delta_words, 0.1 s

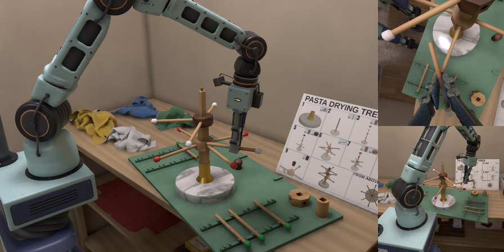R 108 465 977, -13 99 6, 41 0 91, 8. Base. Camera 700, -2 38 93, 100 5 0

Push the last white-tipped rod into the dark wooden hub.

R right 24 up 20 away 51 ccw 7 close 8 B500500500
